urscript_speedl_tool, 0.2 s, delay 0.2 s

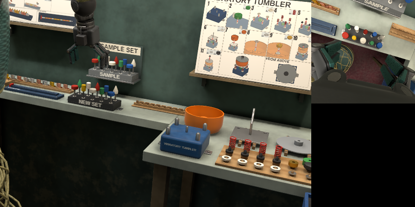R -221 340 1519, 8 97 25, 94 1 -33, 112. Camera 520, 2 30 95, 100 -8 0

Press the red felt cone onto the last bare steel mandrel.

halt
